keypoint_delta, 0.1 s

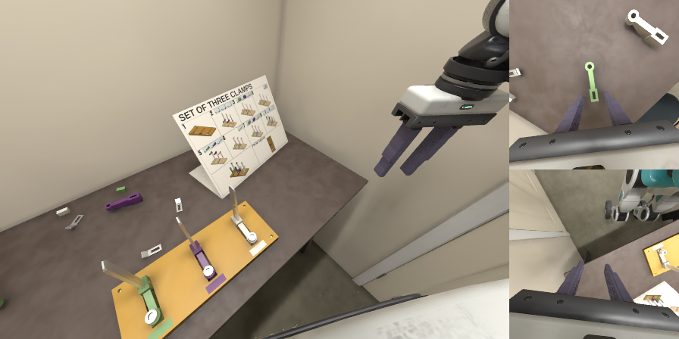R 301 269 264, 0 100 0, -100 0 -8, 50. L -650 457 60, 0 100 0, -5 0 -100, 50. Base. Camera 1337, 0 72 70, 100 0 0

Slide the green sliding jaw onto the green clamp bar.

L500516500500500499500500499 B500500500
